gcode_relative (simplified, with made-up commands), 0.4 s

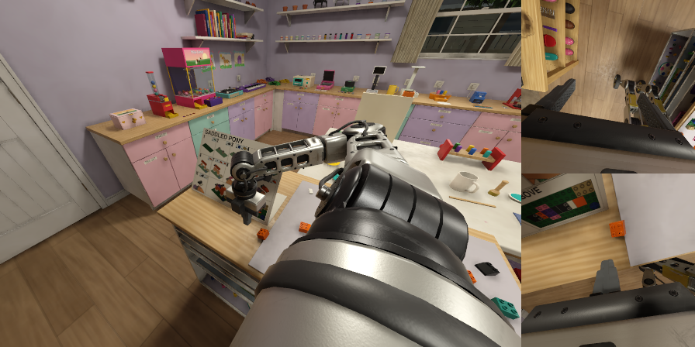R 315 -360 112, 0 0 -100, -100 3 0, 0. L 351 395 376, 0 0 -100, 0 -100 0, 110. Base. Head -58 36. Camera 87 -74 561, 43 -69 -59, -85 -53 0

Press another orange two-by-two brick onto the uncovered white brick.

T1 G91 G1 X-7.9 Y-16.3 Z-17.5 A0.2 B8.9 C-0.1 S29.0
